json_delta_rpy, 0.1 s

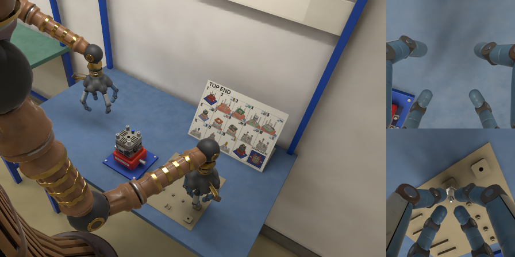R 580 -290 78, 0 0 -100, -53 85 0, 24, tips 0 -22 179, 22 0 179, 0 21 179, -22 0 179. L 499 396 115, 0 0 -100, -1 100 0, 101, tips 0 60 179, 61 0 179, 0 -60 179, -60 0 179. Base. Camera 73 -745 1108, 49 52 -69, 78 -62 9

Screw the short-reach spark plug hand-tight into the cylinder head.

{"right": {"position": {"x": -0.6, "y": 0.5, "z": -2.2}}}
